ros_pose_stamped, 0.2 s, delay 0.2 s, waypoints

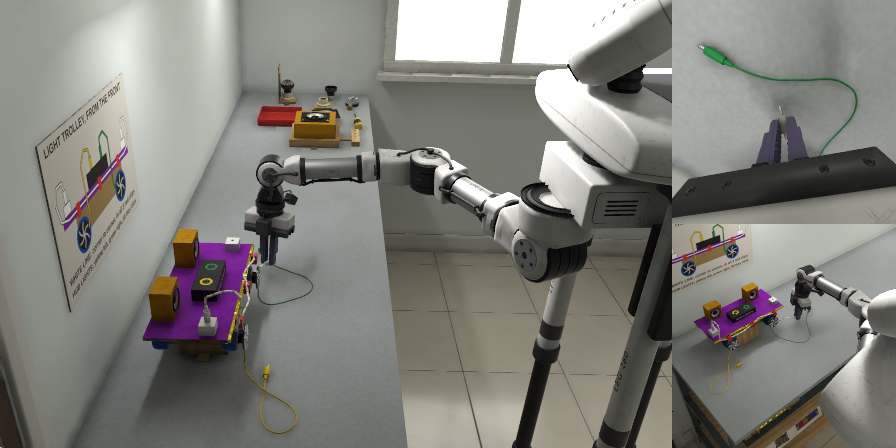R 761 -366 53, 6 10 -99, -92 40 -1, 10. Base. Camera 724 983 868, -8 -88 -47, -100 8 2
pose: {position: {x: 0.7607, y: -0.3658, z: 0.0534}, orientation: {x: -0.547, y: 0.835, z: 0.028, w: 0.052}}
gripper: {position: 0.0099}
base: {forward: 0.0000, left: 0.0000, turn_left: 0.000}

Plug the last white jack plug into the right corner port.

pose: {position: {x: 0.7471, y: -0.3887, z: 0.0928}, orientation: {x: -0.702, y: 0.711, z: -0.026, w: -0.019}}
gripper: {position: 0.0004}
base: {forward: -0.0001, left: 0.0003, turn_left: 0.000}
